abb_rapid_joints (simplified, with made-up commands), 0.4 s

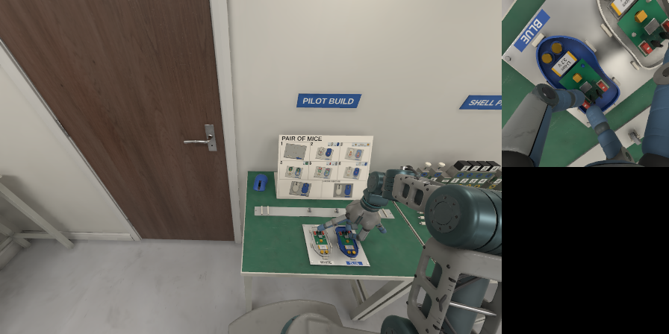R joints 107 -84 24 107 -4 49 -11, 367 -291 41, 1 4 -100, 99 -16 1, 10, tips 0 -15 157, 122 0 140, 0 15 157, -122 0 140. Torso joints 525. Base. Camera 24 150 707, 76 -11 -64, -15 -99 0
MoveAbsJ [106.9,-83.9,24.0,106.7,-4.1,49.5,-10.9], v10, fine, tool0;
g_MoveTo 10.4;
Set_thumb [0.0,-14.5,157.4];
Set_index [121.6,0.0,140.4];
Set_middle [0.0,14.8,157.3];
Set_ring [-121.5,0.0,140.5];
Set_torso [525.3];
Set_base [0.0,0.0,0.0];

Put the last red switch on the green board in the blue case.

MoveAbsJ [106.8,-83.8,24.3,106.7,-4.0,49.2,-10.9], v10, fine, tool0;
g_MoveTo 7.4;
Set_thumb [0.0,-13.5,156.5];
Set_index [122.2,0.0,140.0];
Set_middle [0.0,13.3,156.5];
Set_ring [-121.5,0.0,140.6];
Set_base [0.1,0.0,0.0];
